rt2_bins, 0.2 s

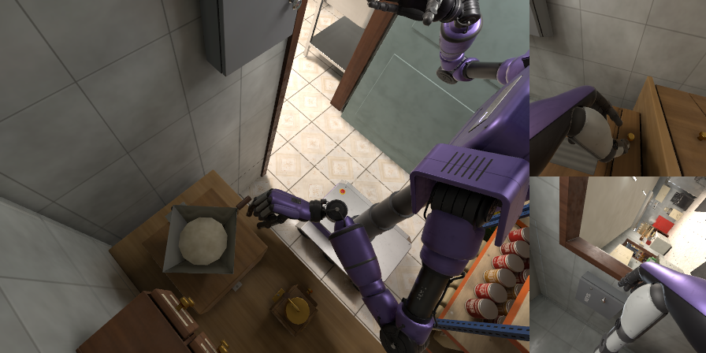R 559 -30 1617, -2 99 16, 100 1 5, 168, tips 26 -19 216, 37 182 218, 7 183 219, -22 184 213, -49 181 180. L 453 667 1003, 22 72 -65, -89 -12 -44, 22, tips 26 -48 217, 32 -115 219, 7 -76 130, -17 -71 116, -37 -68 104. Camera 275 942 2174, 23 -34 -91, -69 -72 9

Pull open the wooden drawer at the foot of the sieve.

0 128 128 128 128 128 128 0 128 128 128 128 128 128 128 128 128 128 128 128 128 128 128 130 138 119 128 128 129 221 128 128 128 128 128 128 127 128 128 128 128 128 128 128 128
